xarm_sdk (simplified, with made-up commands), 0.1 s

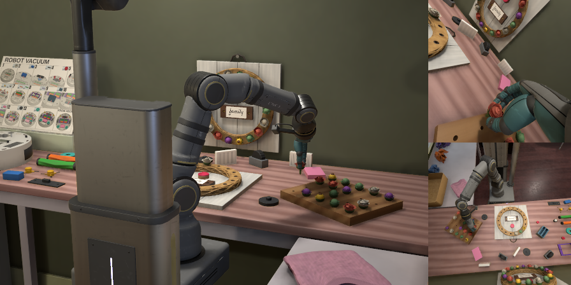R 487 -192 875, 0 0 -100, 98 19 0, 23, tips 13 21 104, 20 57 105, 6 57 105. Base. Camera -1166 -683 1381, 88 41 -25, 42 -91 0
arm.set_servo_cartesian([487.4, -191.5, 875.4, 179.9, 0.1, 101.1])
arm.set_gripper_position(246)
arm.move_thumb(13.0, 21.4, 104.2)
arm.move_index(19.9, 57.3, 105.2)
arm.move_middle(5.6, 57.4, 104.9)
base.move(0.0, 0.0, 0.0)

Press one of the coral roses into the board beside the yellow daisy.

arm.set_servo_cartesian([483.9, -124.8, 884.5, 179.9, 0.1, 103.1])
arm.set_gripper_position(78)
arm.move_thumb(13.9, 35.7, 100.2)
arm.move_index(18.9, 48.1, 103.4)
arm.move_middle(4.5, 49.0, 102.2)
base.move(-0.2, 0.0, 0.0)
